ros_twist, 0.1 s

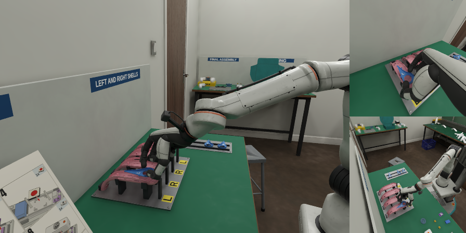R 676 260 98, 31 38 -87, 78 -63 1, 21, tips 24 37 155, 24 95 157, 9 64 89, -15 61 80, -31 59 73. Base. Camera 320 791 476, 41 -86 -29, -90 -43 1

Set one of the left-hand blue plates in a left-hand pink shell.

twist: {linear: {x: 0.005, y: -0.006, z: -0.015}, angular: {x: 0.04, y: 0.00, z: 0.02}}
gripper: {position: 0.006}
thumb: {thumb_x: 0.000, thumb_y: 0.000, thumb_z: 0.000}
index: {index_x: 0.000, index_y: 0.000, index_z: 0.000}
middle: {middle_x: 0.000, middle_y: 0.000, middle_z: 0.000}
ring: {ring_x: 0.000, ring_y: 0.000, ring_z: 0.000}
little: {little_x: 0.000, little_y: 0.000, little_z: 0.000}
cmd_vel: {linear: {x: 0.000, y: 0.000}, angular: {z: 0.00}}
